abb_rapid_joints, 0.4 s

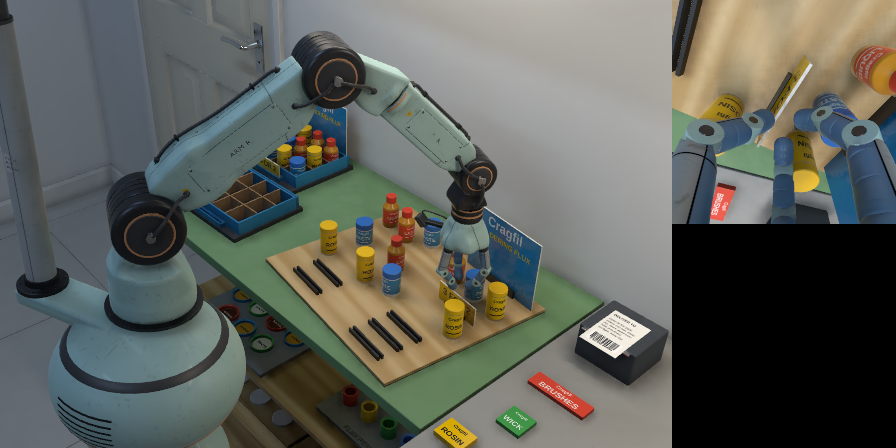R joints 44 47 86 4 44 -17, 414 -401 88, 0 0 -100, 87 -49 0, 20, tips 0 -18 147, 16 9 146, -16 9 147. Torso joints 323. Base. Camera -823 -794 1064, 73 40 -55, 48 -88 0
MoveAbsJ [43.7,47.4,85.8,3.5,43.9,-16.8], vmax, fine, tool0;
g_MoveTo 19.9;
Set_thumb [0.0,-17.9,146.8];
Set_index [15.8,9.0,146.5];
Set_middle [-15.6,8.6,146.6];
Set_torso [322.6];
Set_base [0.0,0.0,0.0];

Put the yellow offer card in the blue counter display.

MoveAbsJ [43.6,48.5,85.9,3.5,42.6,-16.8], vmax, fine, tool0;
g_MoveTo 19.7;
Set_thumb [0.0,-17.7,146.7];
Set_index [16.0,9.5,146.8];
Set_middle [-15.5,8.6,146.6];
